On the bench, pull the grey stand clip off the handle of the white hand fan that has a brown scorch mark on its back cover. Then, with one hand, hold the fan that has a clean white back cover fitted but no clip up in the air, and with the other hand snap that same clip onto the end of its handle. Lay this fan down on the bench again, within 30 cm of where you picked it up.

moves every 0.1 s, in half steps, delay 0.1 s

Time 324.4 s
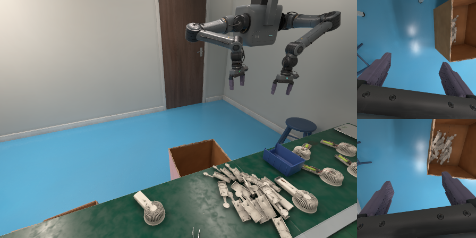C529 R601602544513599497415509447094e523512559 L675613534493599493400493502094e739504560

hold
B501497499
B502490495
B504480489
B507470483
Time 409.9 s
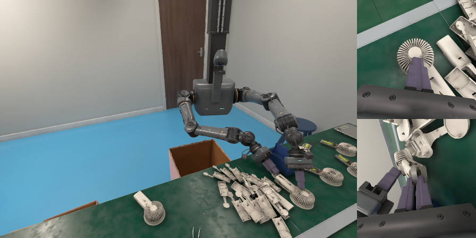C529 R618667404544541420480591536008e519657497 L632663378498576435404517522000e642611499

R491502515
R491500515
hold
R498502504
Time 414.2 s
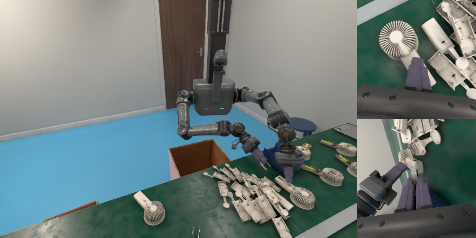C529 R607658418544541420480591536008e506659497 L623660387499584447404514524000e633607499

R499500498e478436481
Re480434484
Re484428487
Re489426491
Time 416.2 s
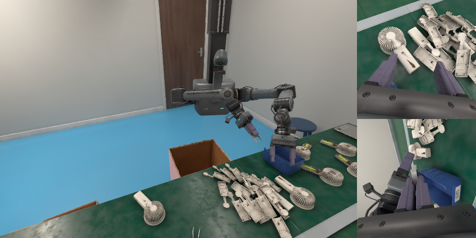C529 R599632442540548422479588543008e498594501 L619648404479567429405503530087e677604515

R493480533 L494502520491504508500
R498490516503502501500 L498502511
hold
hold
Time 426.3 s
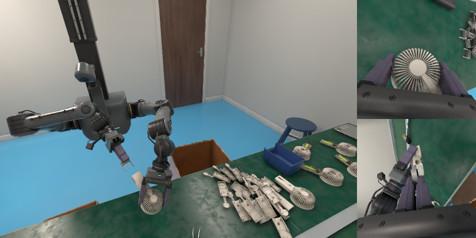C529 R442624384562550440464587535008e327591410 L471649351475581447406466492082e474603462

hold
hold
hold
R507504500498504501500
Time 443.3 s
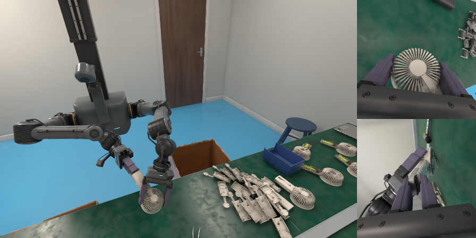C529 R453632375567521429485598514037e331600407 L471649351474581448407465492082e473603461

R500502500499500498500
hold
hold
R495500503
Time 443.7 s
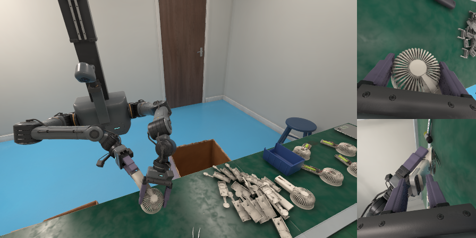C529 R453632375567520429485598514037e331600407 L471649351474581448407465492082e474603461

R480494520e486490500
R460486538e474484500
R440476547e460482500
R429470545e451482501 L498504501
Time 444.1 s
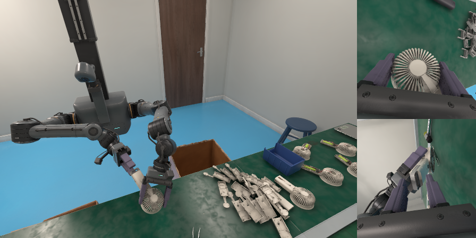C529 R446630380568520429485598514037e325597407 L472648351474581448407465492082e474603461

R427466538e449480503 L500510500493500493500
R432466531e451480506 L503518498486500486500
R444470525e457480507 L504524499483500482500
R459478518 L503528501480500480500
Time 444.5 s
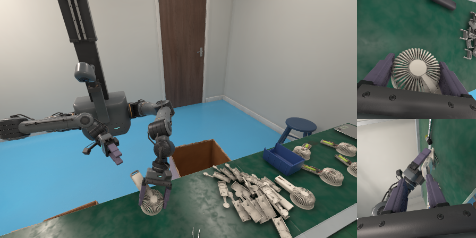C529 R431623388568520429486598514037e315593408 L472651351480579442404471494082e482606467

R477486508 L502526499477500479500
L504528499480500480500
R500500500 L503526498480500480500
L502528499480500480500
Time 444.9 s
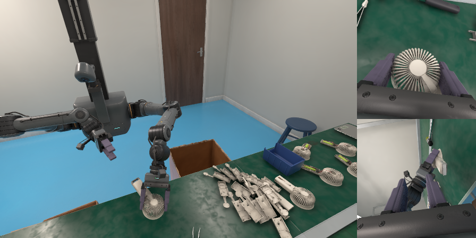C529 R427621390568520429485598514037e312592408 L472658351492571430401486497082e491611474

L501536502481500482500
L501542502484500487500
L500540500490500492500
L500534500
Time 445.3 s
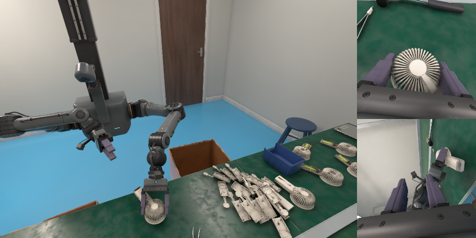C529 R427621390567520429485598514037e312592408 L472666351500562421400498498082e495616477

L502526499
L502516499
L500508500
R500500500 L500504500
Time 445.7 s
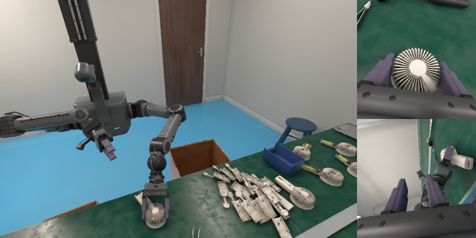C529 R427621390567520429485598514037e312592408 L473671351501561421400499498082e495618477

hold
hold
L500500500500500500512
hold
hold
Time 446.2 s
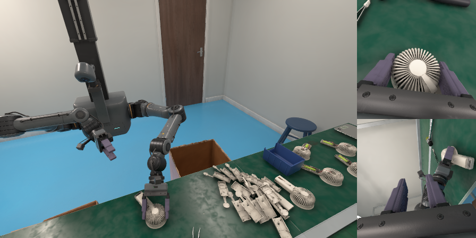C529 R427621390567520429485598514037e312592408 L473671351501561421400499498082e495618477

hold
hold
hold
L500496500
L500472500
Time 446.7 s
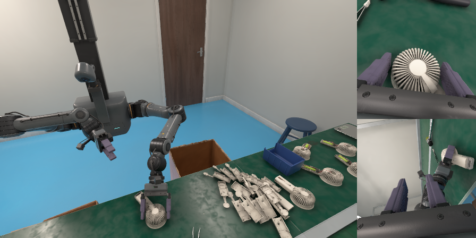C529 R427621390567520429485598514037e312592408 L473671351501561421400499498094e495618477

L499446503e496468505
L502426513
L501416523
L501416531
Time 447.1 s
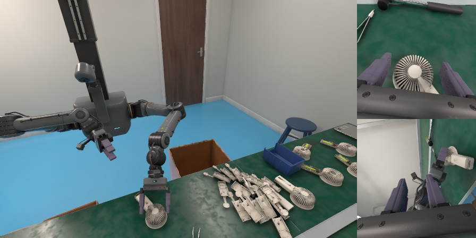C529 R427621390567520429485598514037e312592408 L473658353501561421400499498094e495611480

L499430532
L499444524
L498458518
L499476510
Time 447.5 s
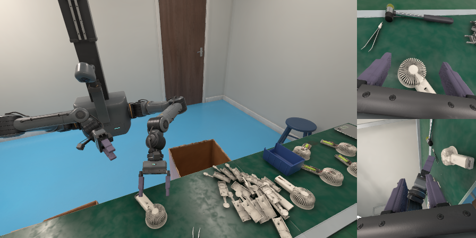C529 R427621390568520429485598514037e312592408 L473644359501561421400499498094e496605485

hold
hold
L500500500
hold
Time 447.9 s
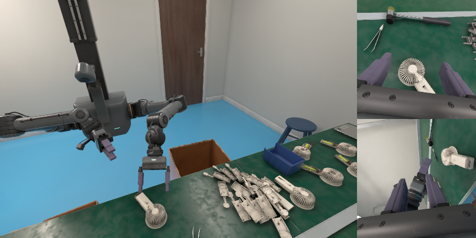C529 R427621390567520429485598514037e312592408 L473642360501561421400499498094e496605485

hold
hold
hold
hold
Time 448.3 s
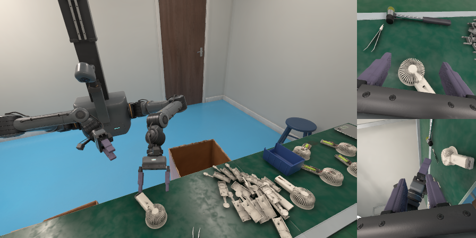C529 R427621390567520429485598514037e312592408 L473642360501561421400499498094e496605485

hold
hold
hold
hold
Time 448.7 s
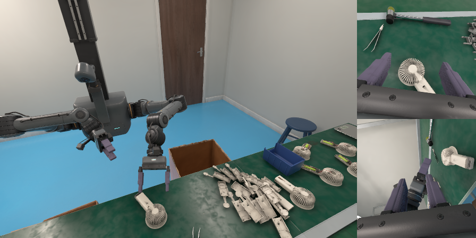C529 R427621390567520429485598514037e312592408 L473642360501561421400499498094e496605485

done
